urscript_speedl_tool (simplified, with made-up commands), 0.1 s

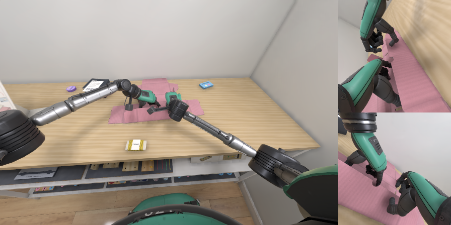R 3 437 450, -5 92 39, -10 -39 91, 20, tips 18 22 108, 17 70 107, 6 44 74, -10 40 66, -22 39 60. L -105 473 465, -6 97 23, -97 0 -23, 72, tips 17 12 123, 16 -106 124, 6 -44 74, -10 -40 66, -21 -39 60. Base. Head -8 43. Camera 487, 1 74 67, 100 -1 0

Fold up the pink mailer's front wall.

right: speedl(in_tool([0.007, 0.016, 0.014, 0.00, 0.00, 0.00]), a=5)
right: rq_move(206)
right: set_thumb([0.000, 0.000, 0.000])
right: set_index([0.000, 0.000, 0.000])
right: set_middle([0.000, 0.000, 0.000])
right: set_ring([0.000, 0.000, 0.000])
right: set_little([0.000, 0.000, 0.000])
left: speedl(in_tool([0.000, 0.000, 0.000, 0.00, 0.00, 0.00]), a=5)
left: rq_move(105)
left: set_thumb([0.000, 0.000, 0.000])
left: set_index([0.000, 0.000, 0.000])
left: set_middle([0.000, 0.000, 0.000])
left: set_ring([0.000, 0.000, 0.000])
left: set_little([0.000, 0.000, 0.000])
set_base([0.000, 0.000, 0.00])
set_head([0.00, 0.00])
